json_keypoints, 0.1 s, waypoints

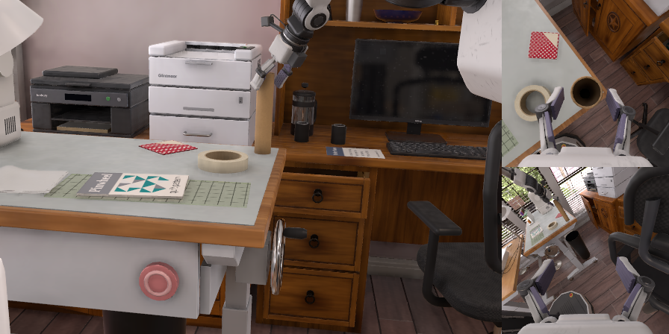R 506 -352 1183, 47 81 -36, 74 -58 -35, 96. L 717 375 1105, 43 38 -82, 66 -75 0, 70. Camera -701 504 1287, 96 -7 -27, -6 -100 4
{"right": {"points": [450.0, -448.5, 1226.4, 463.6, -318.0, 1203.3, 549.0, -385.6, 1163.1]}, "left": {"points": [665.6, 328.7, 1203.3, 746.8, 340.9, 1104.9, 686.8, 408.4, 1105.1]}}

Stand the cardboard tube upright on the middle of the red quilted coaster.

{"right": {"points": [449.4, -448.6, 1226.7, 463.1, -318.0, 1203.5, 548.4, -385.6, 1163.5]}, "left": {"points": [670.9, 333.3, 1193.1, 752.1, 345.3, 1094.6, 692.3, 413.0, 1095.0]}}
